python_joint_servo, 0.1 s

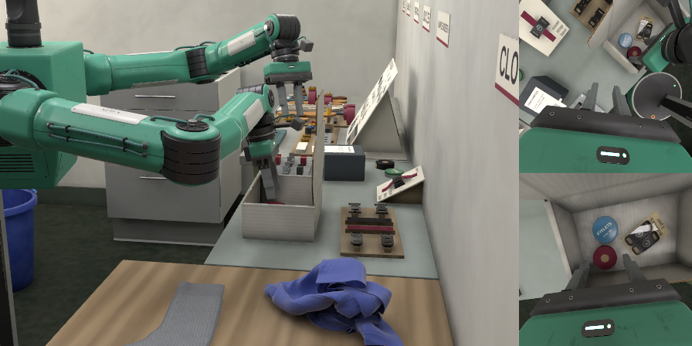R joints 82 25 -83 100 -109 94 84, 608 -63 59, 21 -5 -98, -19 -98 1, 65. L joints 91 30 -71 86 -87 91 -13, 665 91 212, 11 -30 -95, -94 -35 0, 28. Torso joints 522. Base. Camera 512 -1534 513, 4 96 -27, 100 -4 0
right.servo_j([1.434, 0.438, -1.440, 1.737, -1.898, 1.647, 1.462])
right.gripper.move(0.065)
left.servo_j([1.580, 0.520, -1.241, 1.506, -1.516, 1.588, -0.221])
left.gripper.move(0.028)
torso.move(0.522)
base.move(0.000, 0.000, 0.000)

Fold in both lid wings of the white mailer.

right.servo_j([1.497, 0.483, -1.388, 1.769, -1.826, 1.680, 1.347])
left.servo_j([1.624, 0.388, -1.245, 1.286, -1.481, 1.655, -0.482])
